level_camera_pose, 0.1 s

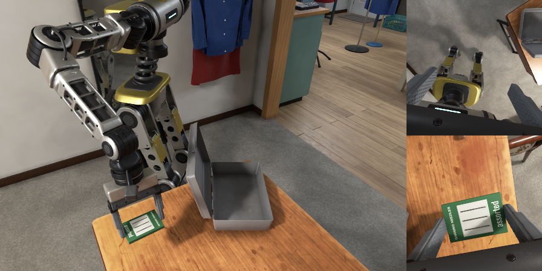R -148 568 456, 14 97 -22, -85 0 -52, 87. L 32 149 1060, 0 100 0, -27 0 -96, 110. Camera 1465, 0 57 82, 100 0 0
R463642364514597478415500448087 L508537515500600500473500404110

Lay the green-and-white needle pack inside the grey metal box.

R463638364514597478415500448082 L508533515
